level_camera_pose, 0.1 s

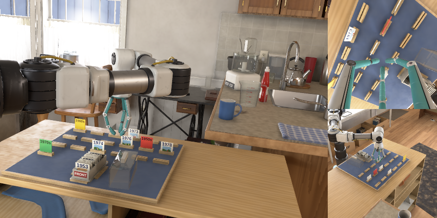R -144 469 1302, -1 100 -2, -22 -2 -98, 21, tips 0 -17 199, 14 9 199, -15 9 200. Base. Camera 561, 2 27 96, 100 -8 0
R464617575499600498478498402021t500500500i500500500m500500500 B500500500

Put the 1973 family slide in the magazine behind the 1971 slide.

R470617591500600499478499402021t500499500
